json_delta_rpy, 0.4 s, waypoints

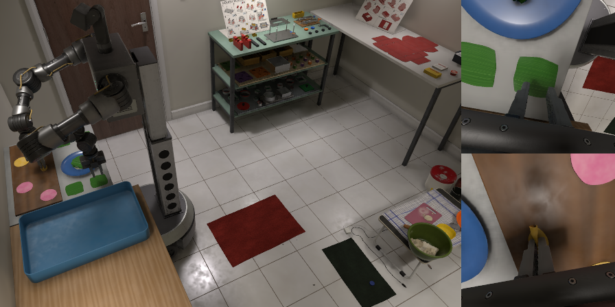R 497 -10 30, 0 0 -100, 100 5 0, 3. L 246 190 54, 0 -1 -100, -100 -3 0, 28. Base. Camera 184 1646 1376, -31 -67 -67, -91 42 1

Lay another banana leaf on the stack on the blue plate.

{"right": {"position": {"x": -37.3, "y": 7.5, "z": 50.6}, "rotation": {"roll": 0.1, "pitch": -0.1, "yaw": -10.4}, "grip": 0.02}, "left": {"position": {"x": -0.2, "y": -0.1, "z": 0.2}}}
